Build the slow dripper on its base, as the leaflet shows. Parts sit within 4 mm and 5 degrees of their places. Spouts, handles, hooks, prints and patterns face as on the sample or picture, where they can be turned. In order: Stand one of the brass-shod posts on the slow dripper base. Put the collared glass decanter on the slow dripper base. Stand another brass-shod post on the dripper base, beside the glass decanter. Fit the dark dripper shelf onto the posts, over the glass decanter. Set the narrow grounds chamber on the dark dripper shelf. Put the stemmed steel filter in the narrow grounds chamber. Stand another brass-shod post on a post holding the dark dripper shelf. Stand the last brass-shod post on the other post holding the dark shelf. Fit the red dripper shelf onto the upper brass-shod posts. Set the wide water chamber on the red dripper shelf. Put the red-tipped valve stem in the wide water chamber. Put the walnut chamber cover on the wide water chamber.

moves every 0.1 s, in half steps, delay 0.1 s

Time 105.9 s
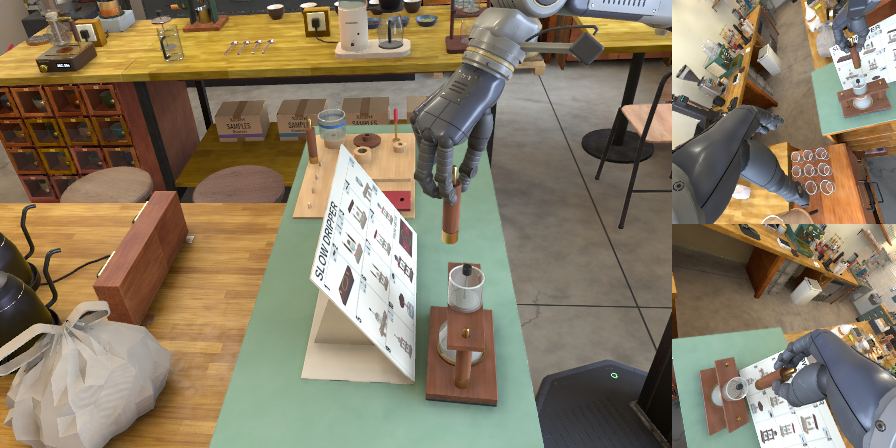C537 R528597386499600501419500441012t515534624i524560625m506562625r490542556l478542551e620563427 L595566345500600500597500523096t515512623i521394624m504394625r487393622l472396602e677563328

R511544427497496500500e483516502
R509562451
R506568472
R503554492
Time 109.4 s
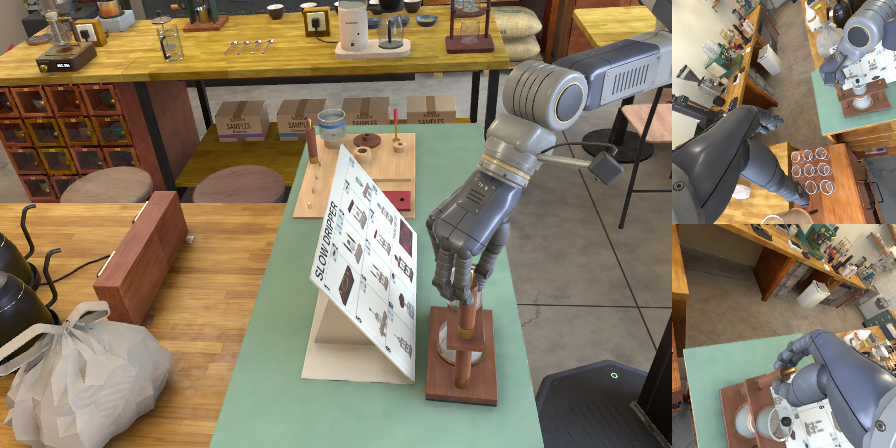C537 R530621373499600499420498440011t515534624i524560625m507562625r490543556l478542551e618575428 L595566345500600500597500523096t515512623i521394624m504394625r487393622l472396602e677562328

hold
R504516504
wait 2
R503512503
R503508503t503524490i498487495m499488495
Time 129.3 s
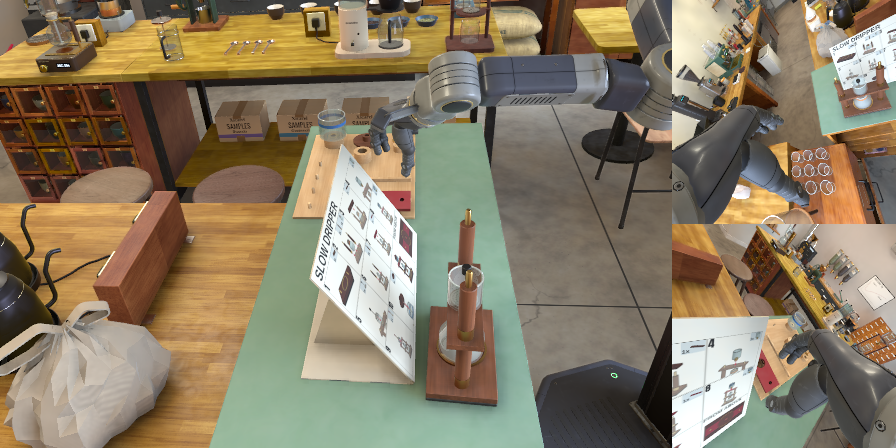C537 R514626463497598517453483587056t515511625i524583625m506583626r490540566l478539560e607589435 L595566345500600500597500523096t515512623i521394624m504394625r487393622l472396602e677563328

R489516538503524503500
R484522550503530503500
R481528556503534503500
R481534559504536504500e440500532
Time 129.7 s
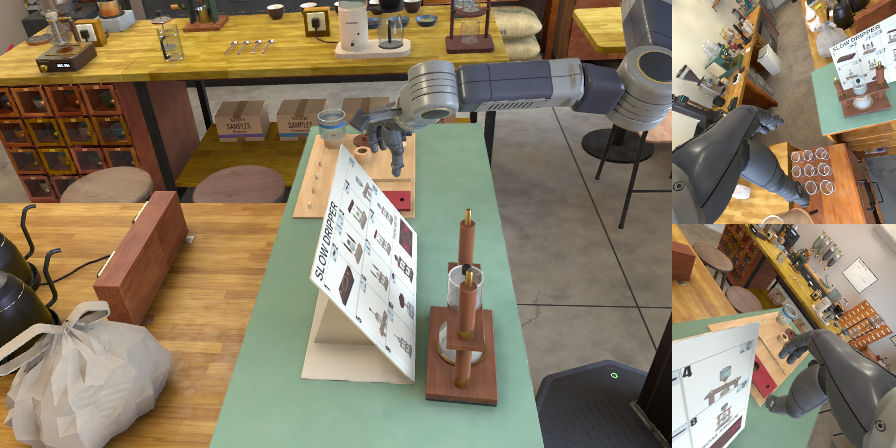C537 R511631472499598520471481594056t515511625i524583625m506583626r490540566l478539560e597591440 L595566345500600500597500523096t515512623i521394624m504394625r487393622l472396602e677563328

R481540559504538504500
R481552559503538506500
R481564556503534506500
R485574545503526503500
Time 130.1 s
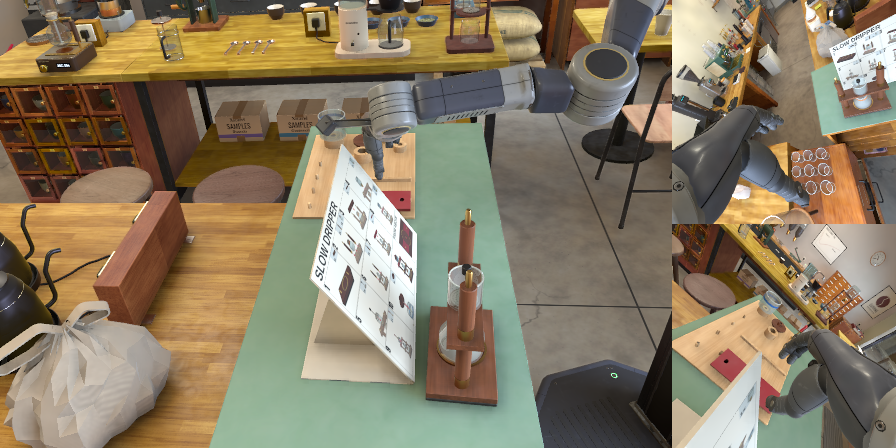C537 R506641484501597523500477597056t515511625i524583625m506583626r490540566l478539560e583592450 L595566345500600500597500523096t515512623i521394624m504394625r487393622l472396602e677563328

R492574532501518501500
R500558517499510501500
R501536504
R503518500
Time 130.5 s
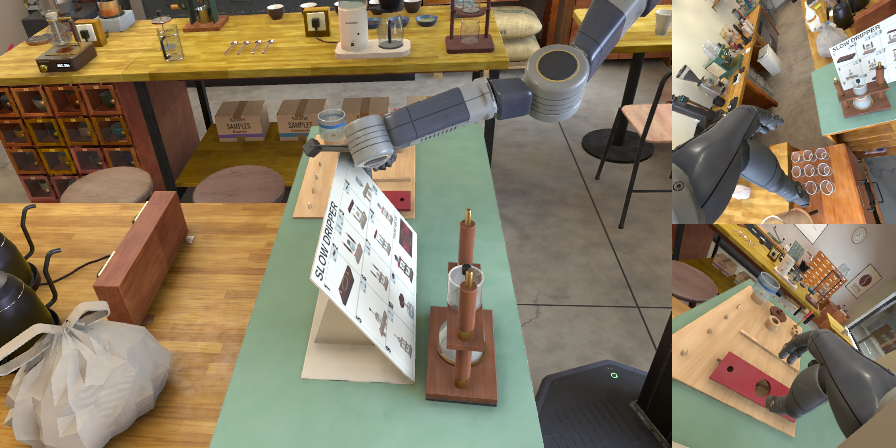C537 R504655490503597523511476596056t515511625i524583625m506583626r490540566l478539560e577595458 L594566345500600500597500523096t515512623i521394624m504394625r487393622l472396602e677563328

R503510503
R501504504
hold
hold
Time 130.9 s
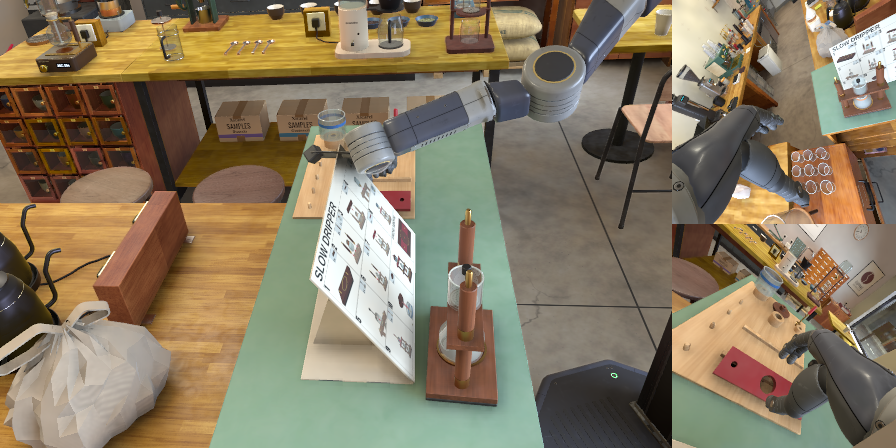C537 R504657490502597523511477597056t515511625i524583625m506583626r490540566l478539560e577596459 L595566345500600500597500523096t515512623i521394624m504394625r487393622l472396602e677563328

hold
hold
R504488504
R505476506e500488489
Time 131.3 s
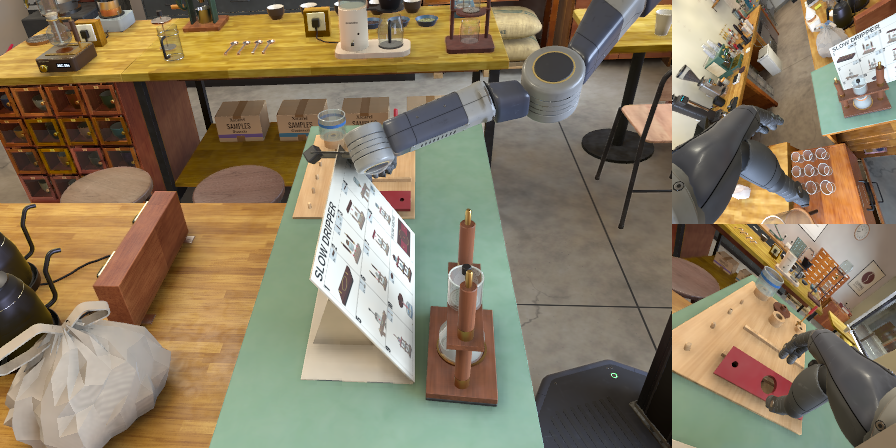C537 R504657490502597523511477597056t515511625i524583625m506583626r490540566l478539560e577596459 L595566345500600500597500523096t515512623i521394624m504394625r487393622l472396602e677563328

R507458510
R508448512
R510442513501494499500
R508442512502484496500
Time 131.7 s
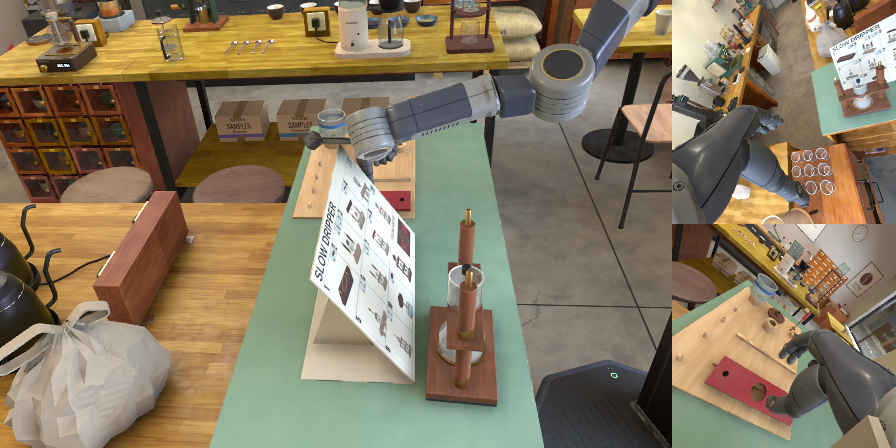C537 R505648491503597523511477597056t515511625i524583625m506583626r490540566l478539560e581593453 L595566345500600500597500523096t515512623i521394624m504394625r487393622l472396602e677563328

R507452510500474494500
R508466509499466493500e538500467
R505482506499456490500
R503494503499448487500
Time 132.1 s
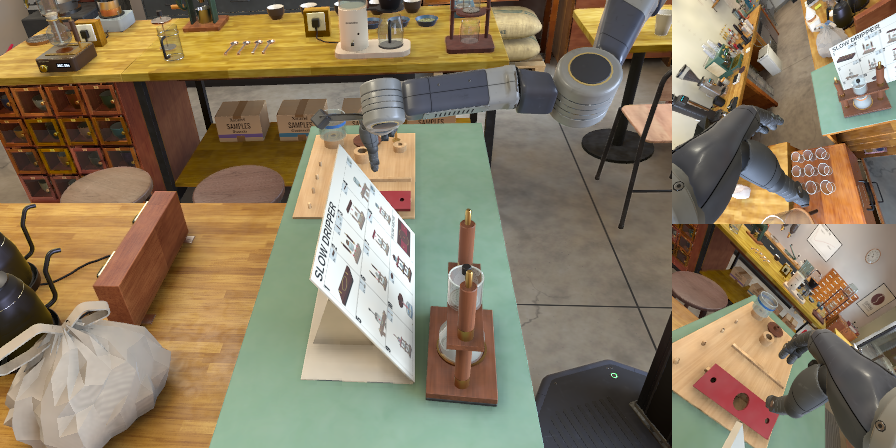C537 R507639493502597523488477597056t515511625i524583625m506583626r490540566l478539560e589594446 L595566345500600500597500523096t515512623i521394624m504394625r487393622l472396602e677563328

R503500503499442484500
R501500504499436484500e543504476
R500498503498432486500
R501498501498432486500
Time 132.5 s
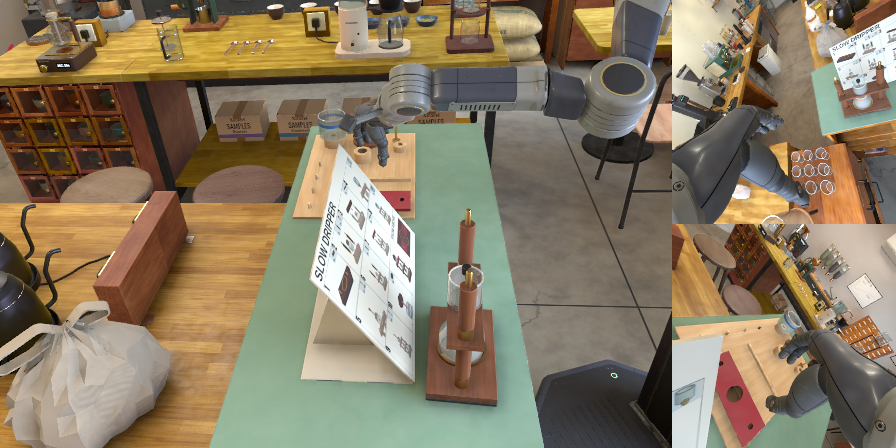C537 R507639493503597523444482581056t515511625i524583625m506583626r490540566l478539560e598595441 L595566345500600500597500523096t515512623i521394624m504394625r487393622l472396602e677563328

R503500503499432484500
R503500503499432484500e502460482
R503498503499434484500
R503500503499434484500
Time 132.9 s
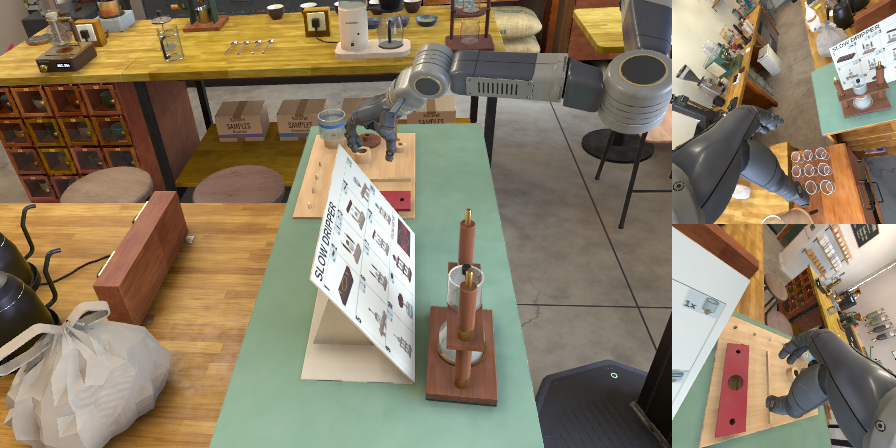C537 R507638493502597523410492544056t515511625i524583625m506583626r490540566l478539560e599588437 L595566345500600500597500523096t515512623i521394624m504394625r487393622l472396602e677563328

R501502504499432484500
R501500504499430484500
R501498504499430484500
R501498501499432484500e451494530
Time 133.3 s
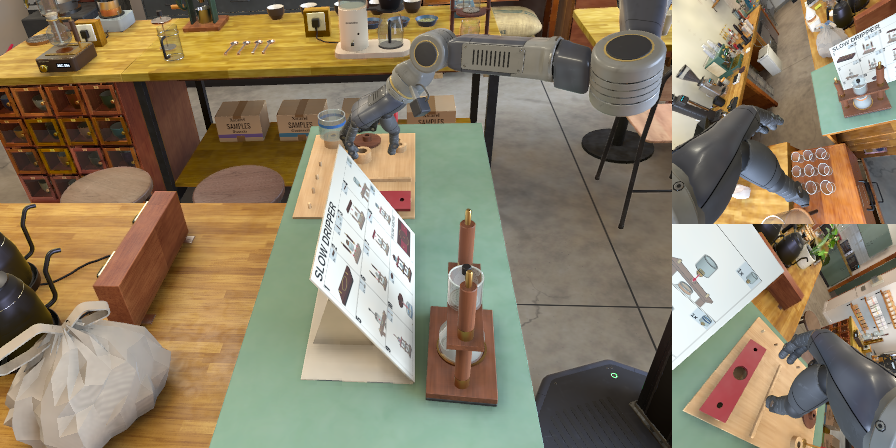C537 R507639493502597523400503495056t515511625i524583625m506583626r490540566l478539560e591584440 L595566345500600500597500523096t515512623i521394624m504394625r487393622l472396602e677563328

R501500501498436486500
R501498501498440486500e449488534
R503498503498444486500
R503500503498448489500
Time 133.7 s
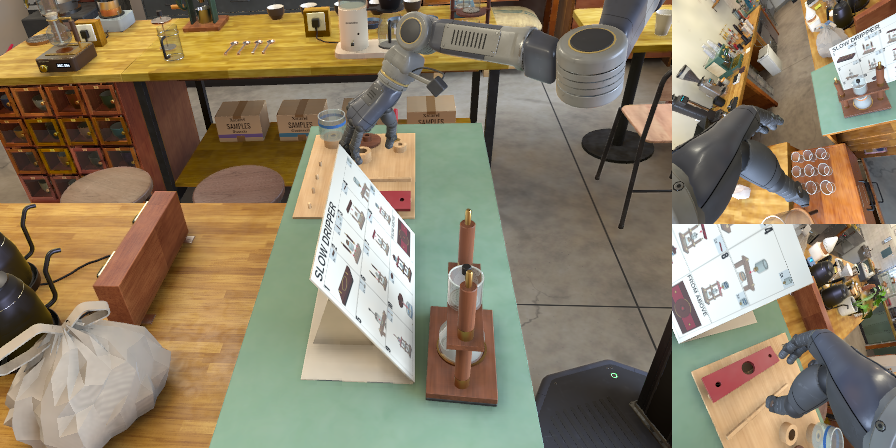C537 R507638493502597523415513450056t515511625i524583625m506583626r490540566l478539560e581582447 L595566345500600500597500523096t515512623i521394624m504394625r487393622l472396602e677563328

R501506501499456490500
R500512500499462490500
R500522500497462491500e474502530
R499532499497462491500
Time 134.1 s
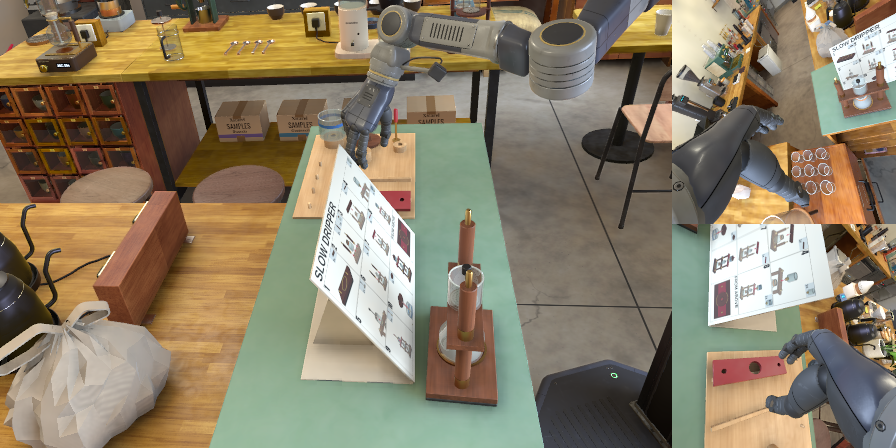C537 R506640493502597523437519425056t515511625i524583625m506583626r490540566l478539560e575583454 L595566345500600500597500523096t515512623i521394624m504394625r487393622l472396602e677563328

R496540496499464490500
R496544496500464492500
R497542494499464493500
R497540494497466494500
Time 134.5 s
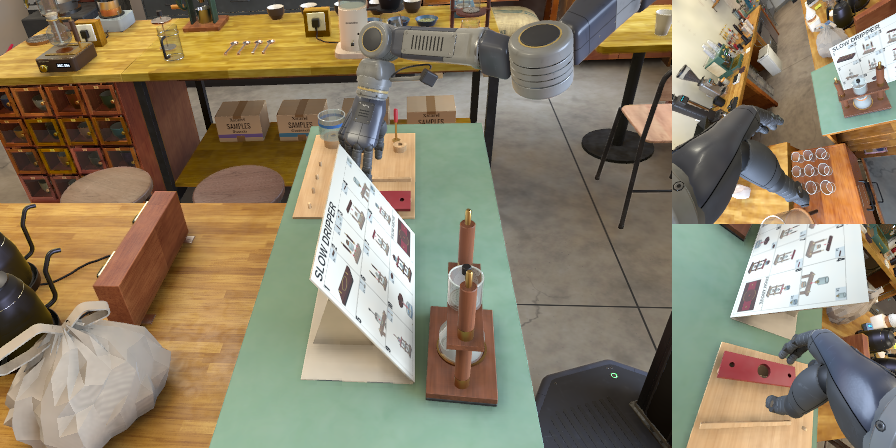C537 R505648492502597523459522412056t515511625i524583625m506583626r490540566l478539560e572586460 L595566345500600500597500523096t515512623i521394624m504394625r487393622l472396602e677563328

R496534496497472494500
R499528499497478494500
R500518500499484496500
R500510500500490497500e494496511
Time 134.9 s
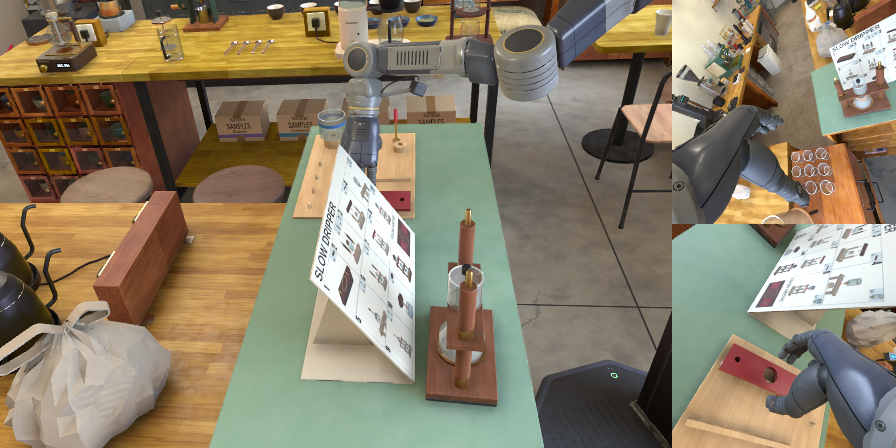C537 R504656490502598522482522404056t515511625i524583625m506583626r490540566l478539560e568590467 L595566345500600500597500523096t515512623i521394624m504394625r487393622l472396602e677563328

hold
hold
hold
R503514503500496500500
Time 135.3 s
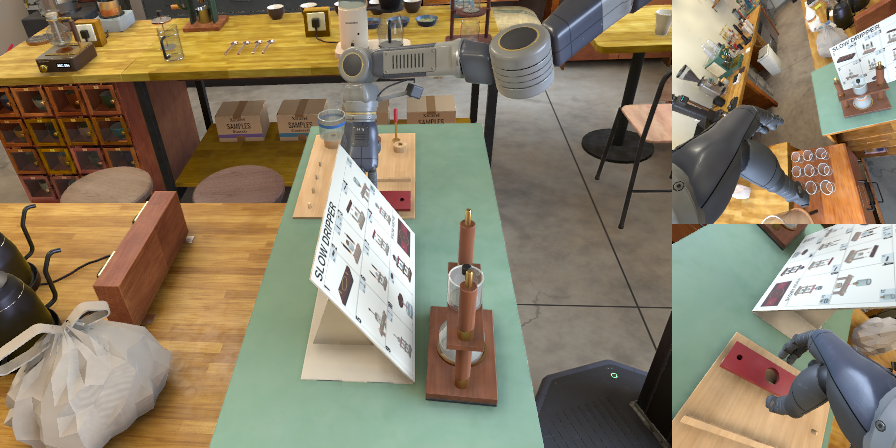C537 R504657490502597522485522404056t515511625i524583625m506583626r490540566l478539560e568589468 L595566345500600500597500523096t515512623i521394624m504394625r487393622l472396602e678563328

R503530503500492500500t500506500i500496500m500495500
R503536503i500495500
R503532503500498500500t500506500i500495500m500495500
R503520503t500504500i500495500m500494500
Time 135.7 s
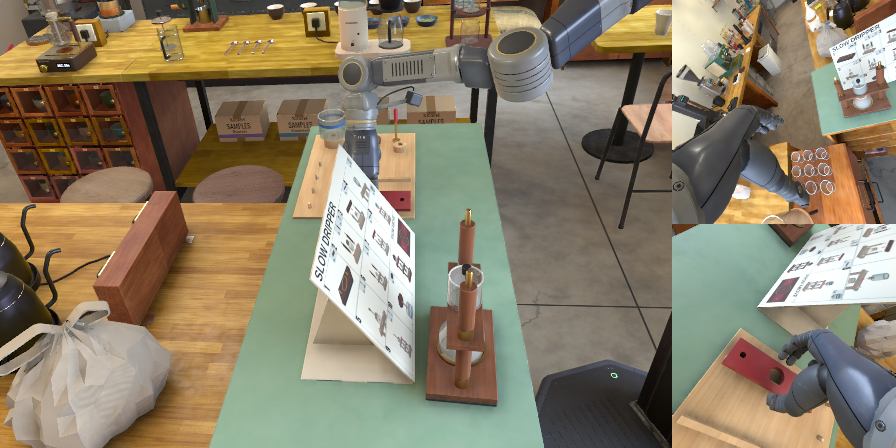C537 R504663490502597522488522403047t515516625i524579625m506579626r490540566l478539560e568592470 L595566345500600500597500523096t515512623i521394624m504394625r487393622l472396602e677563328

Rt500504500i500495500m500499500
Rt500506499i500498500m500498499
Rt502520496i499493499m500492498r500500498l501501498
Rt503531491i499487497m500486495r500500497
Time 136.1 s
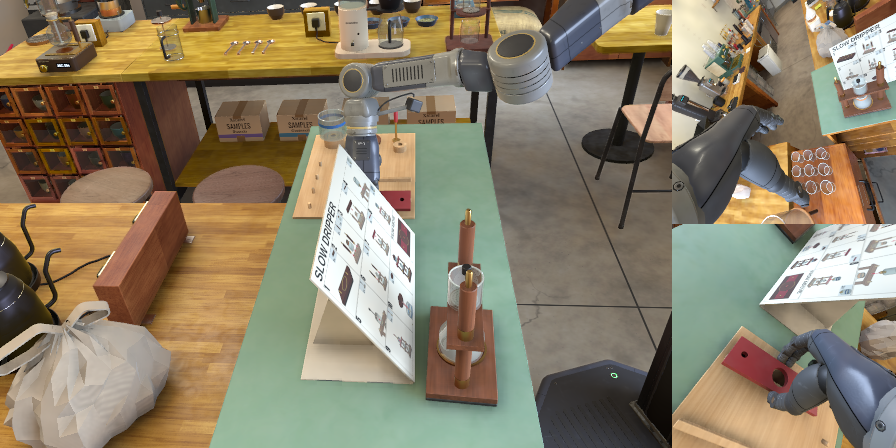C537 R504665490502597522489522403043t515518625i524576625m506577625r490540566l479539560e568593470 L595566345500600500597500523096t515512623i521394624m504394625r487393622l472396602e677563328

Rt503532490i498485497m500484495r500500497l501500497
Rt503533490i498482497m500482495r500500497l501500497
Rr500500497
Rr500500497l500500498
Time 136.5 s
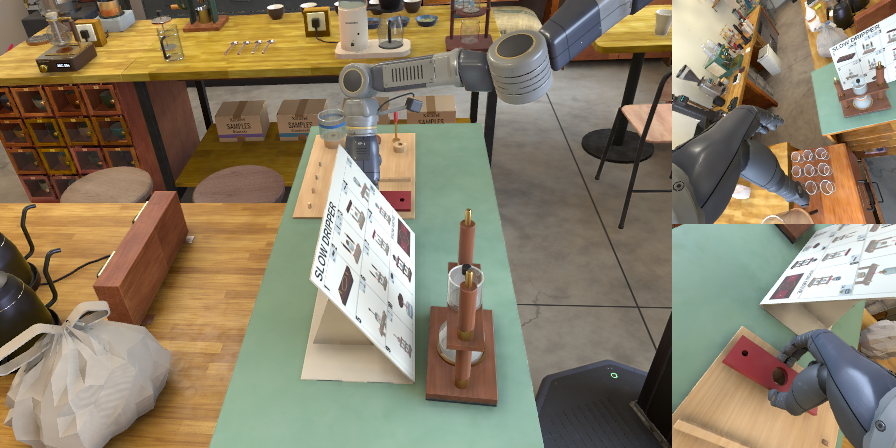C537 R504665490502598522489522403041t515520624i523576625m506576625r490540563l479539556e568593470 L595566345500600500597500523096t515512623i521394624m504394625r487393622l472396602e677563328

Rt503533489i499483496m499483495r500500497l500500498
hold
Rr500501497l500501498
hold
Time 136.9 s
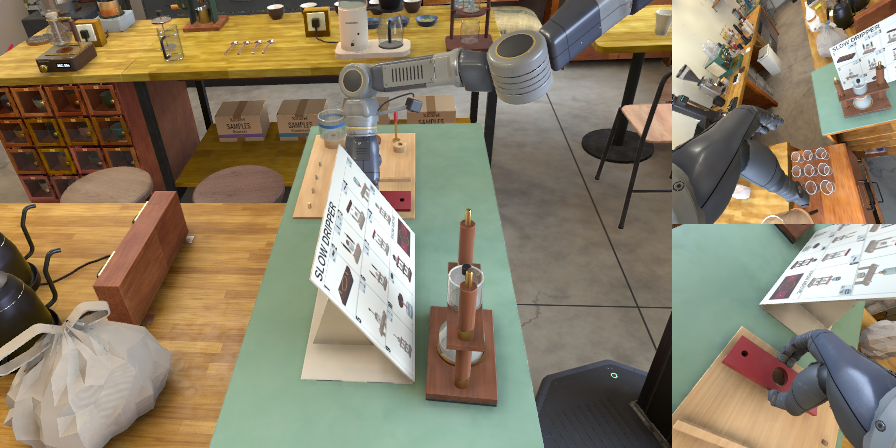C537 R504665490502598522489522403041t515519624i524575625m506575625r490540558l479540553e568593470 L595566345500600500597500523096t515512623i521394624m504394625r487393622l472396602e677563328

hold
R501488504t502530491i498485497m500485495r500501499l500501499
R501470504t502528492i499486497m500486496
R501442501t502526493i499487497m500487496r499501499l500501499
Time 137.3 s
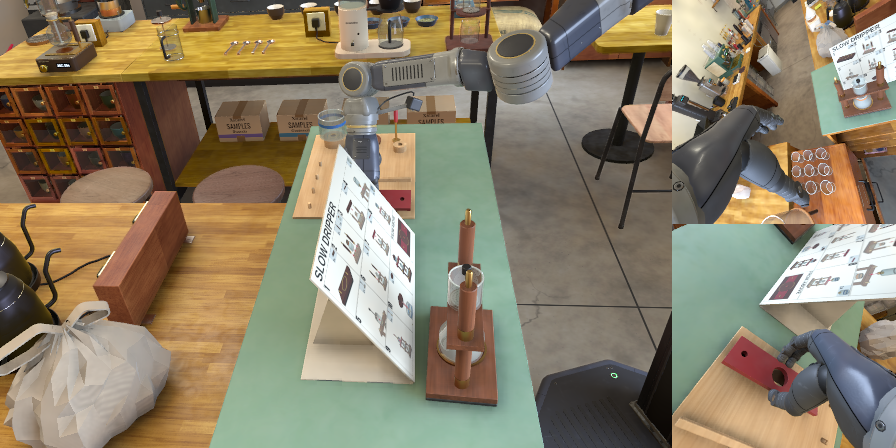C537 R504663490502597522489522403041t515519624i524575625m506575625r490541557l478541552e568592470 L595566345500600500597500523096t515512623i521394624m504394625r487393622l472396602e677563328

R501420501t502525494i499487498r499501499e495464483
R501402501t501524494i499488498m499488497r500502499e492452483
R503394503e492450486
R503394503t501524494r500501500e492450488
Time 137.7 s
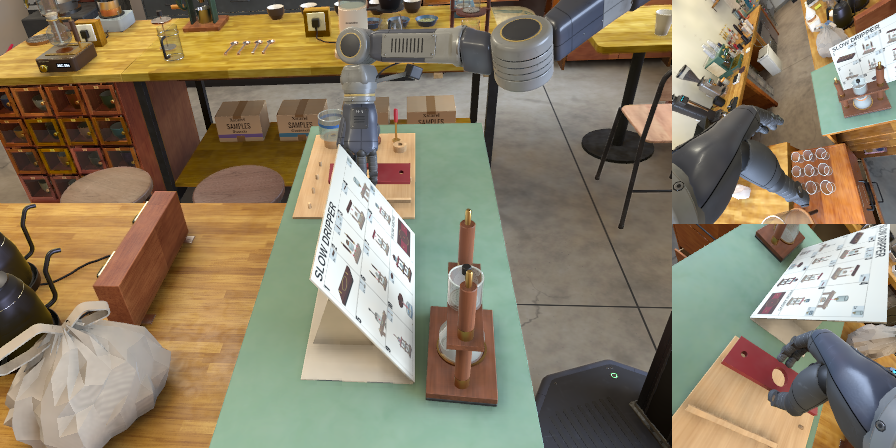C537 R504642490501597522488522403041t515519624i524576625m506576626r490543556l478542551e567582465 L595566345500600500597500523096t515512623i521394624m504394625r487393622l472396602e678563328

R501400501t502523495e493454493
R503414494500504500500e496456490
R508428485500508500500
R514438462497518503500i498489498m500489497
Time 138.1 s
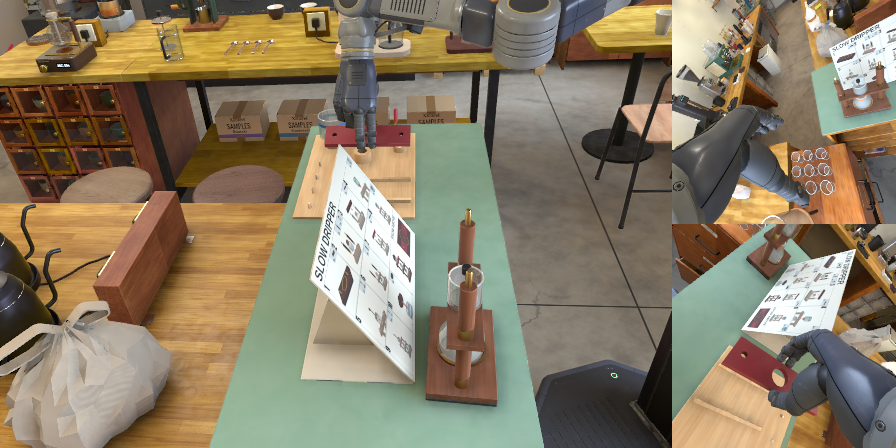C537 R505623488502597522486522404041t515519625i524575625m506575626r490543556l478542551e567573462 L595566345500600500597500523096t515512623i521394624m504394625r487393622l472396602e677563328

R517444442496528504500
R522454430496534504500
R523464426497536506500
R523472426496536507500e563490438
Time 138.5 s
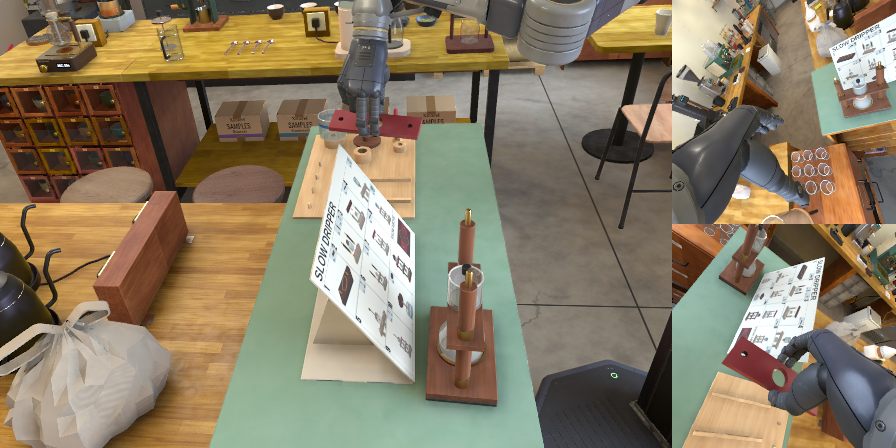C537 R508614475503598519465519408041t515519625i523576625m506576626r490543556l478542551e573570453 L595566345500600500597500523096t515512623i521394624m504394625r487393622l472396602e677563328

R523476426496534507500e562486444
R523480426494534505500e567492448
R523482426496536504500e569504454
R522482427497536506500e573506458
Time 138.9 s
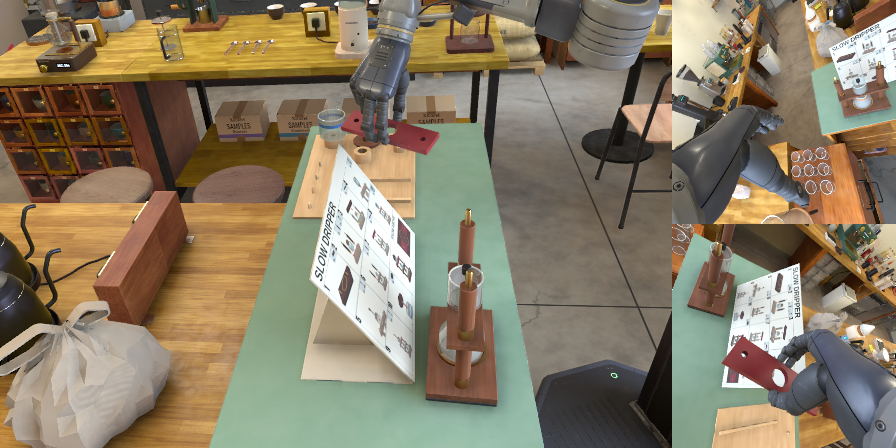C537 R514608456503599514439513422041t515519625i523576625m506576626r490543556l478542551e591568437 L595566345500600500597500523096t515512623i521394624m504394625r487393622l472396602e677562328

R523488426496534507500e575506463
R523488426496534507500e574508468
R523488426496536507500e570510475
R522488427496536507500
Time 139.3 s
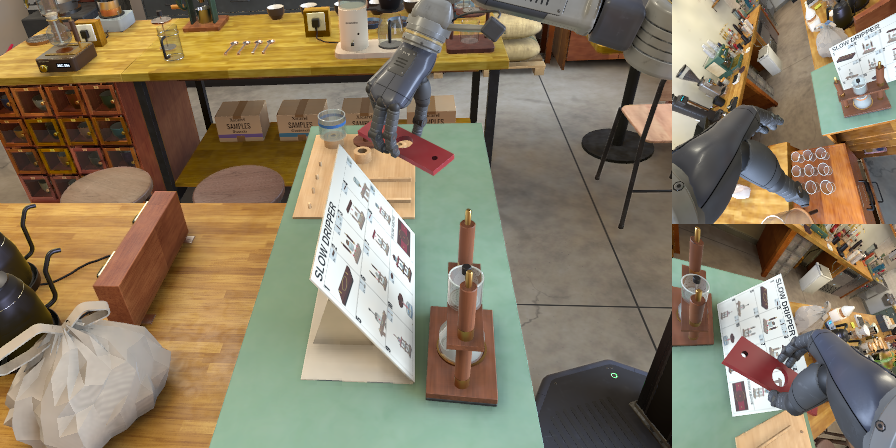C537 R518606439502599511420508441041t515519625i523576625m506576626r490543556l478542551e608570430 L595566345500600500597500523096t515512623i521394624m504394625r487393622l472396602e677563328

R525490427494536505500
R523490426494536505500
R523492426496536507500
R523492426496536507500e544516497
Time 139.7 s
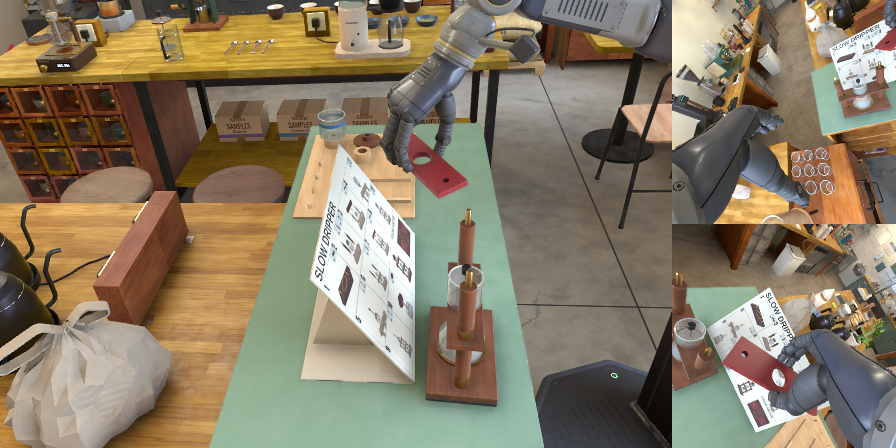C537 R523604422499600507407502464041t515519625i523576625m506576626r490543556l478542551e620574428 L595566345500600500597500523096t515512623i521394624m504394625r487393622l472396602e677563328

R523492426494536505500e534508498
R523496426494536505500
R523498426496536507500
R525500427494536505500
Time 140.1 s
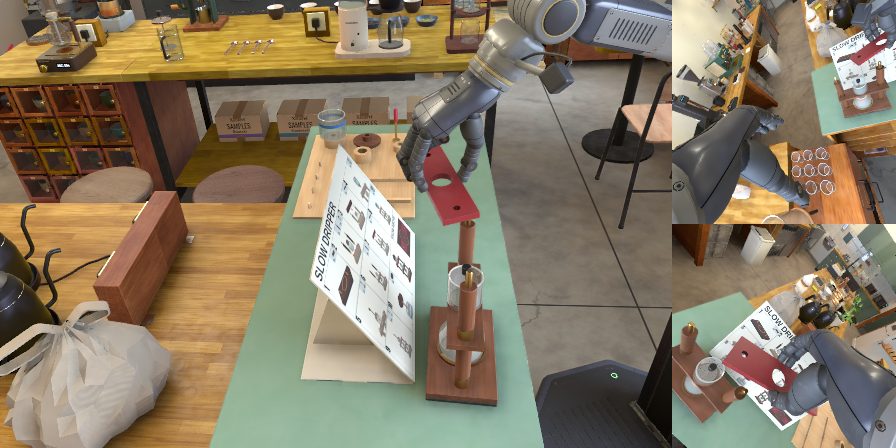C537 R528603405496600505401497490041t515519625i523576625m506576626r490543556l478542551e626577428 L595566345500600500597500523096t515512623i521394624m504394625r487393622l472396602e677563328

R523502429494536505500
R520508440494530505500
R516512452496524504500
R511516473496516501500e487494498
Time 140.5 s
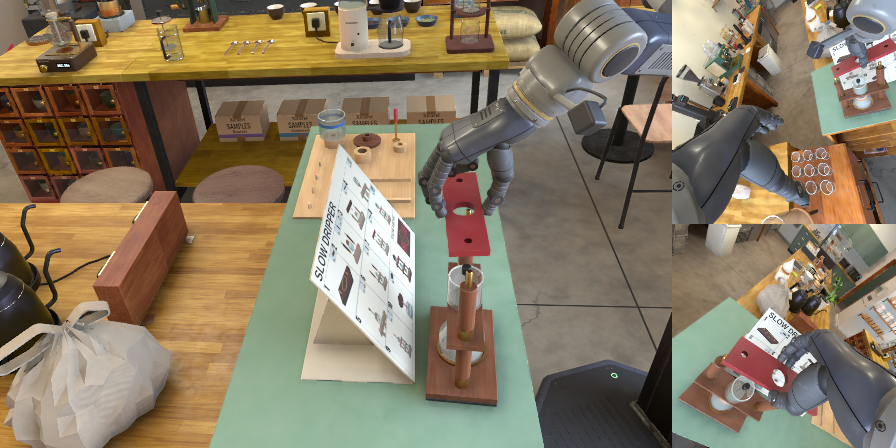C537 R532605390493600503401493513041t515519625i523576625m506576626r490543556l478542551e624579428 L595566345500600500597500523096t515512623i521394624m504394625r487393622l472396602e677562328

R505514490
R504510499
R504506502500502500500
hold
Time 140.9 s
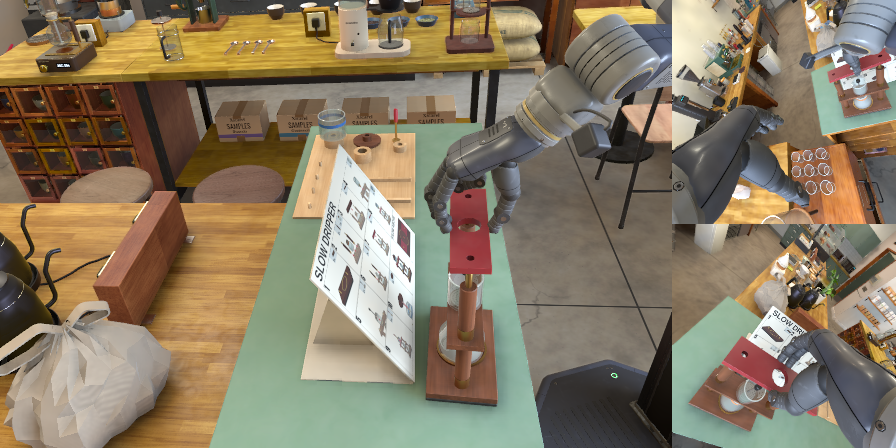C537 R532608388493600502402493517041t515519625i523576625m506576626r490543556l478542551e624579428 L595566345500600500597500523096t515512623i521394624m504394625r487393622l472396602e677562328

hold
hold
hold
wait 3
R503500503500500506500
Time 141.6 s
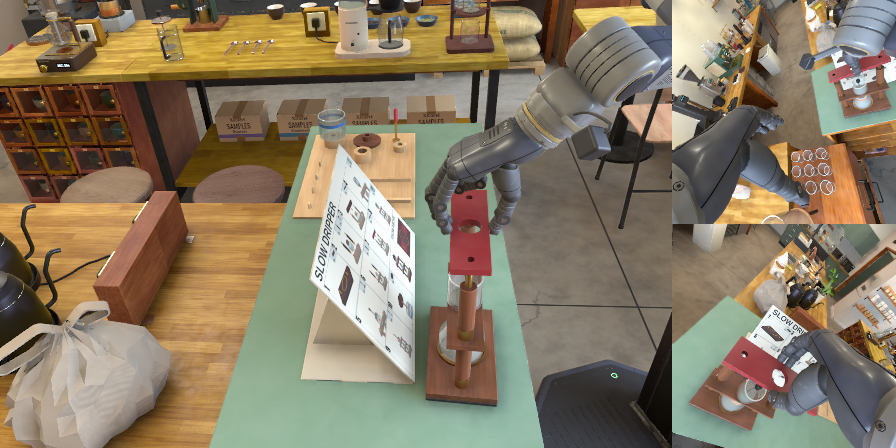C537 R532608388493600502402493517041t515519625i523576625m506576626r490543556l478542551e624579428 L595566345500600500597500523096t515512623i521394624m504394625r487393622l472396602e677562328

R503502503500500511500
R503508503
R503512503
R503512503
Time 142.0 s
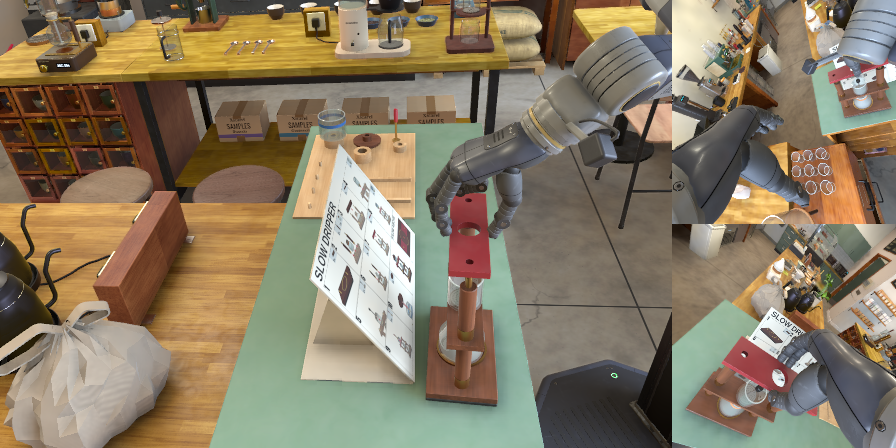C537 R532610388488599502402488517041t515519625i523576625m506576626r490543556l478542551e626582429 L595566345500600500597500523096t515512623i521394624m504394625r487393622l472396602e677562328

R503512503
R501512504
R501508504
R503504503
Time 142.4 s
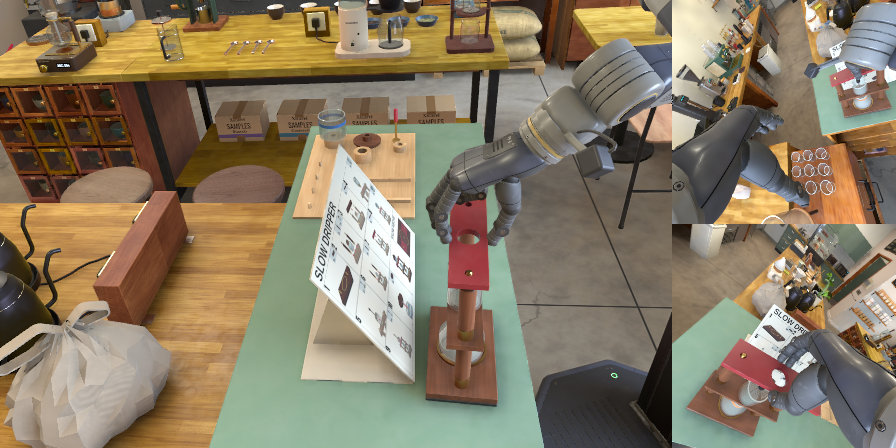C537 R532612388489599502402488517035t515522624i523571625m506576626r490543556l478542551e626583429 L595566345500600500597500523096t515512623i521394624m504394625r487393622l472396602e677562328

Rt500518495i500495499m500482494
Rt500515496i500496499m500480494
hold
Rt500512497i500499500m500485496
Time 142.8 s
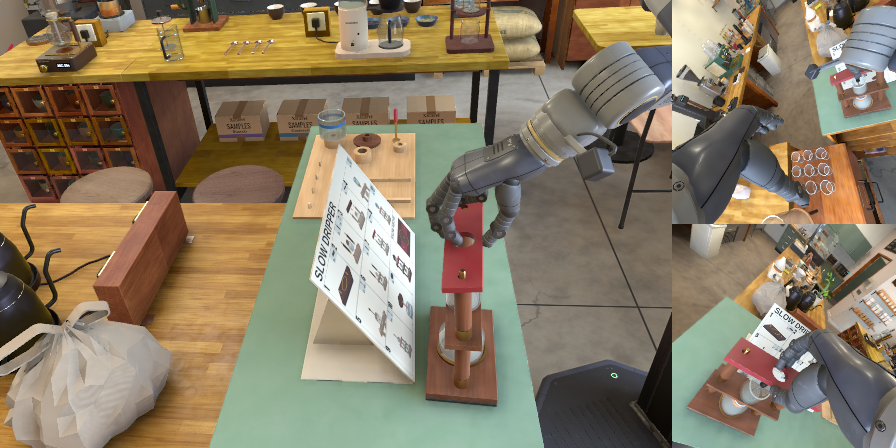C537 R532613388489599502402488517029t516525624i522562623m506577627r490543556l478542551e626584430 L595566345500600500597500523096t515512623i521394624m504394625r487393622l472396602e677562328

Rt500504499i500501500m500495499
Rt500500499i500503501m500501500
Rt500499500i500504501m500503500
R501498504t500498500i500504500m500505499
Rt500496500i500505500m500505500
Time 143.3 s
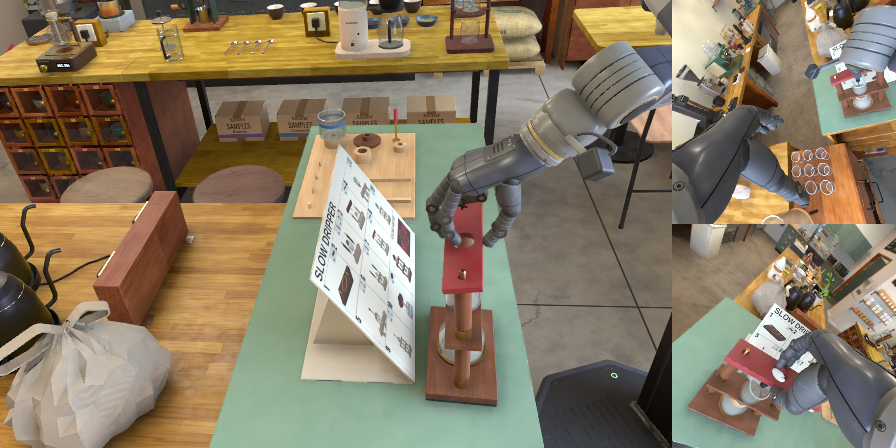C537 R532612388488599502402488517034t515523624i522566624m506580626r490543556l478542551e626584429 L595566345500600500597500523096t515512623i521394624m504394625r487393622l472396602e677562328

Rt500488500i501514501m500508499r500498503l500498504
Ri501514502m500503500r500499503l500499503
Ri501511501m500499499r500498506l501498506
Rt500497500r500499504l501499504
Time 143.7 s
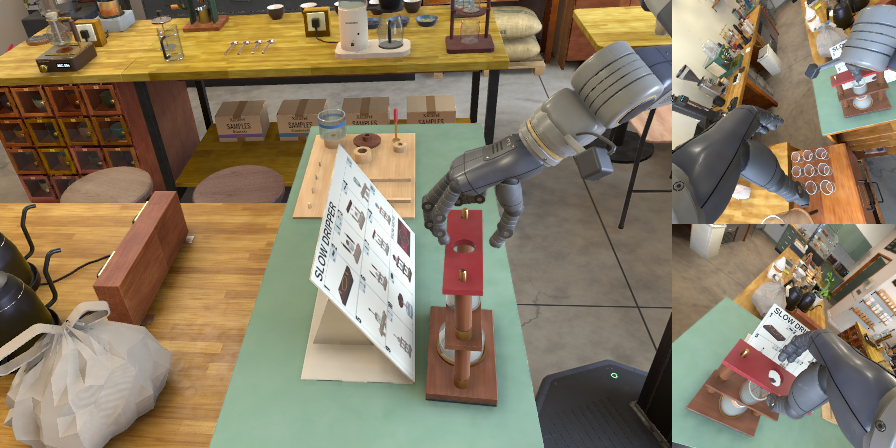C537 R532613388488599502402488517055t515513624i523579625m506586626r490542559l478540554e626584429 L595566345500600500597500523096t515512623i521394624m504394625r487393622l472396602e677562328

Rl501499504
Rt500499501r500500502
Ri500501500r500500502l500500502
Rr500500502
Rr500500502
hold
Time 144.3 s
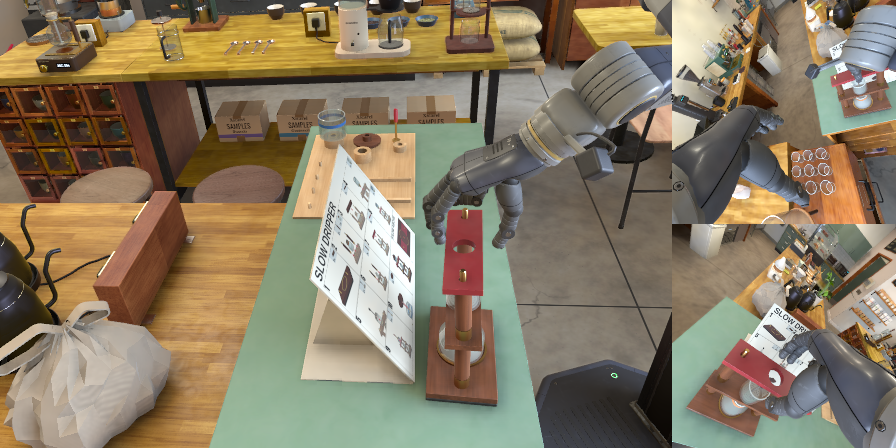C537 R532613388488599502402488517057t515511625i524583625m506584625r490541565l478539560e626584430 L595566345500600500597500523096t515512623i521394624m504394625r487393622l472396602e677562328

hold
R500500503500500497500
R498502504499500493500
R497504506498502489500
R497506506496502487500
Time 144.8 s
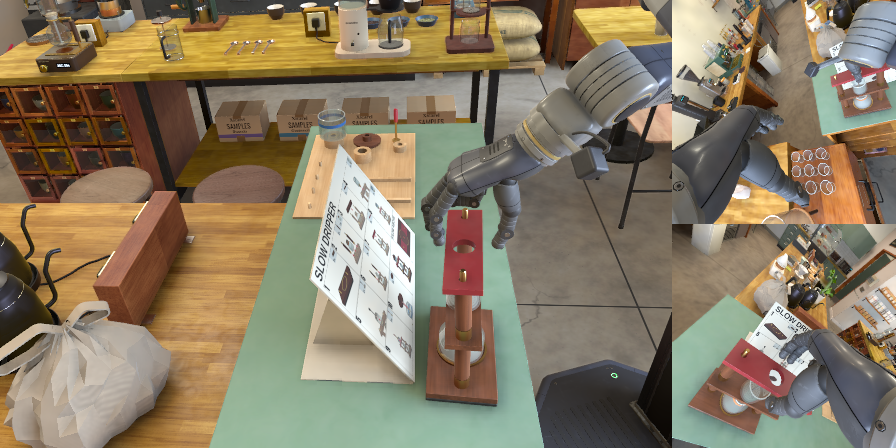C537 R532613388492600502402492517057t515511625i524583625m506584625r490541566l478539560e625583429 L595566345500600500597500523096t515512623i521394624m504394625r487393622l472396602e677562328

R494508505496502487500
R496508504498502489500t500503499i500495500m500496500
R498512504499502490500t500504500m500495500
R501514504499502493500t500504500i500495500m500495500
